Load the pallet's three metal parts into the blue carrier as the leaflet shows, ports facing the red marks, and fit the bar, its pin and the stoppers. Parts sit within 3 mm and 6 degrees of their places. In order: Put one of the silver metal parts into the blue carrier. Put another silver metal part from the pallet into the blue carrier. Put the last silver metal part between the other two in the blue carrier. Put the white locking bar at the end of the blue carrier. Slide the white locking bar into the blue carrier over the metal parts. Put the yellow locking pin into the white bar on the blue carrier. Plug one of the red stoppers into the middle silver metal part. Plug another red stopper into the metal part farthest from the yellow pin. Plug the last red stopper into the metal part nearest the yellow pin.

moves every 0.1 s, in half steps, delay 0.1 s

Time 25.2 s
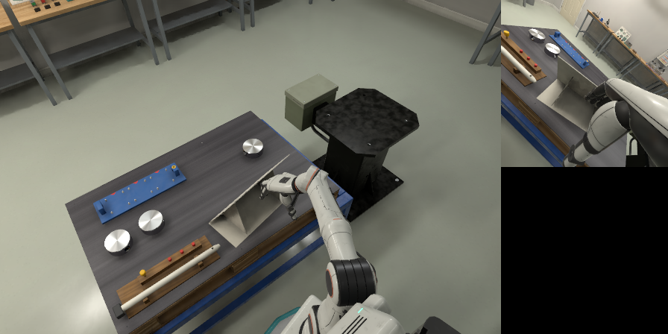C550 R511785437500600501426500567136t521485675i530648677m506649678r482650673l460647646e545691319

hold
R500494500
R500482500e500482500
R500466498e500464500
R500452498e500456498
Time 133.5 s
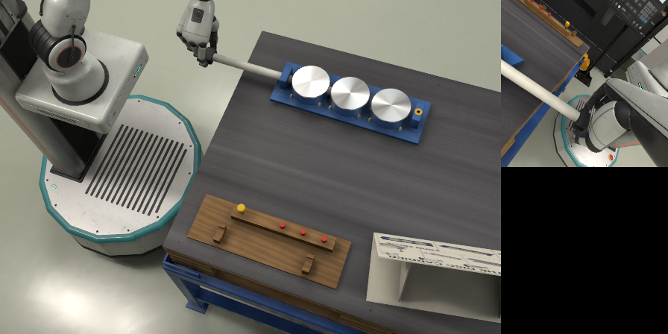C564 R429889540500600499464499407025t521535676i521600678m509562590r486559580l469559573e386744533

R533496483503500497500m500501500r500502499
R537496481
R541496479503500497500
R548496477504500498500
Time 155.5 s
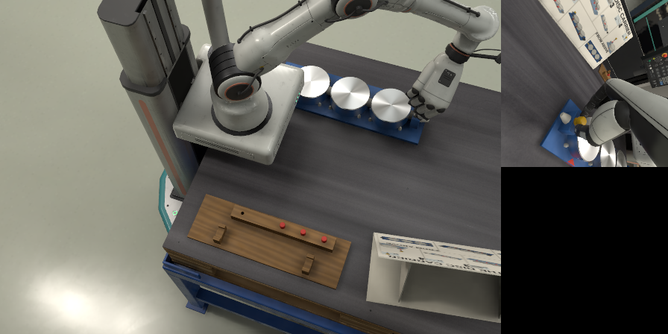C564 R586877476469594517463504407007t523547677i522585678m509564589r485561580l469559572e529757480

R498498499
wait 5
Rt501516495i503483495
Rt500508498i501492498
Rt500499500i499500500
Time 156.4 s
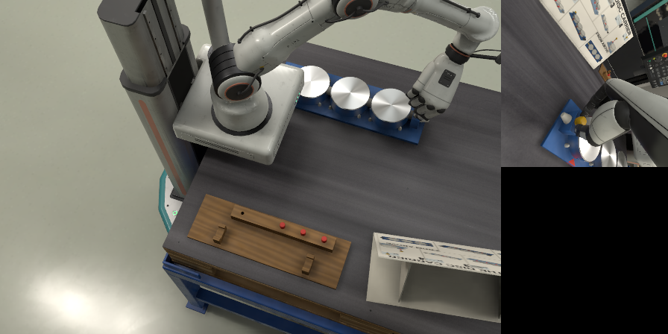C564 R586877476469594517463504407007t523547677i522585678m509564589r485561580l469559572e529757480

Ri500501500
Rt500499500i500502500
Rt500499500i500502500
Rt500497500i499504500
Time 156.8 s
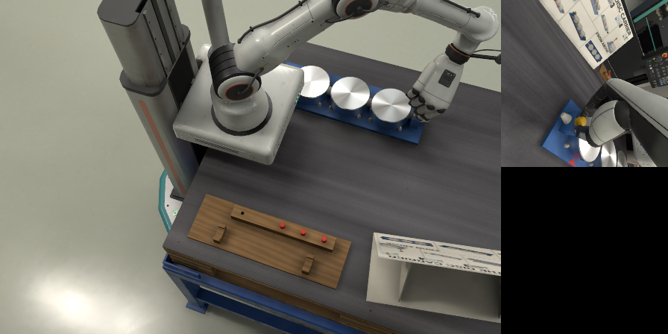C564 R586877476469594517463504407010t523544677i522587679m509564589r485561580l469559572e529757480

Rt500492499i499509499m500500503r500498505l500499502
Rt499494499i499510499m500498510l501497508
Rt499497500m500499507r501496506l501498505
Ri500501500m500497507r500498507l502497505
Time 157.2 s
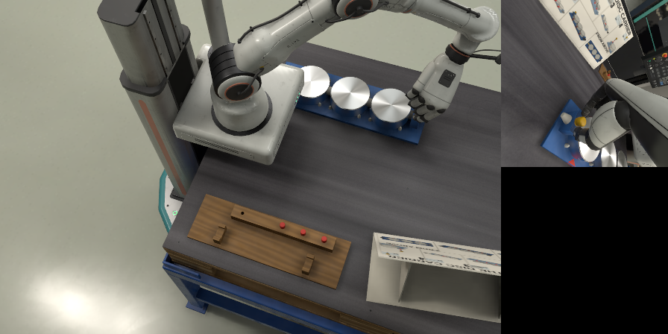C564 R586877476469594517464504407020t522538676i521595678m509563593r485559584l469558575e529757480

Ri500498500m500498506r500499506l501498504
Ri500497500r500501505
Rr500500503l500500503
Rm500501502r500500503
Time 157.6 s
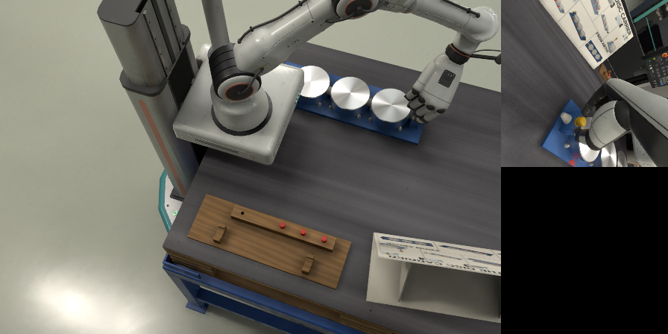C564 R586878476469594517464504407019t522538677i521596678m509559602r486557591l470554582e529757480

Ri500501500m499502504l500501502
R498492499t500501500i500500501
R498482499t500506499i501495499m500502501r500500499l501501500
R494472495t500502500i500498500m500501501r499500500l501500500
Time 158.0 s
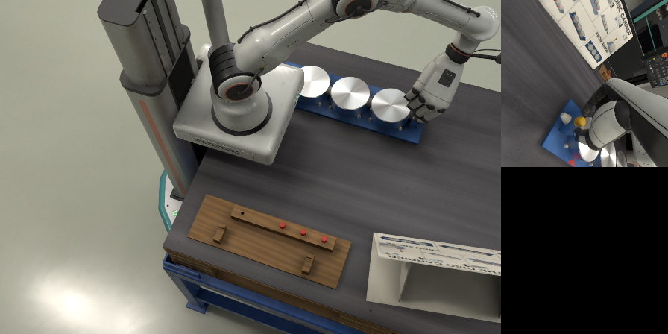C564 R586877476469594517464504407019t522538677i522597678m509561605r486557594l470555584e529757480

R486470488500500503500t500503499i500496499m500501500r500500499
R475470477502500504500t500507498i500493498m500500497r500501497l500500498
R467474465502500507500t500501500i500499500m500500501r501500500l500500501
R456476450502500510500t500504500i500497500m500500499r500500499l500500499
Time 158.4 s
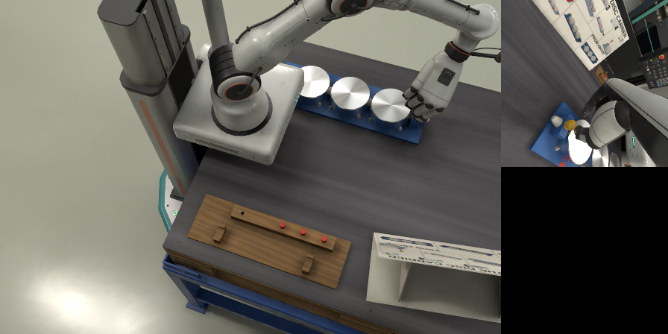C564 R583871472467593517464504407010t522545675i522590677m509562603r486557592l470556583e526753479

R443486440504498511500t500506499i500494499m500500496r500500496l501501496
R434494432503498513500t499496501i499502501m500500501r500500501l500500501
R430498428503500515500t499493501r500500503
R431502427503498515500m500500503r500500503l500500503
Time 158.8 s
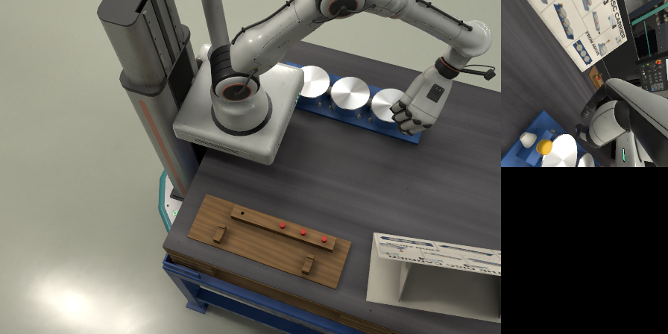C564 R570868459460589520464504407009t521545676i522590678m509561603r486557591l470556583e521746472

R428502424504498514500m500501501r500500501
R429502426503500515500
R429502426503500515500
R429502426503498515500
